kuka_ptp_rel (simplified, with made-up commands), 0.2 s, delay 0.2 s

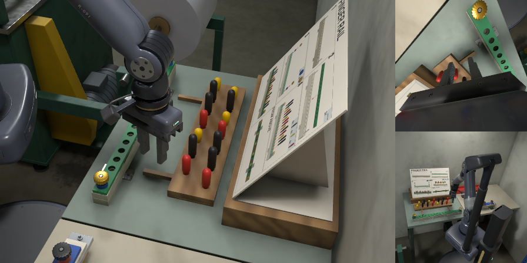R joints 24 37 99 -1 43 112, 432 -168 108, 0 -1 -100, -70 71 -1, 34. Torso joints 514. Base. Camera 389 -804 745, 15 72 -67, 99 -16 4

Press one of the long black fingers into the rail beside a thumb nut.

PTP_REL {A1 -2.13, A2 3.64, A3 -7.69, A4 0.51, A5 3.72, A6 -5.42}
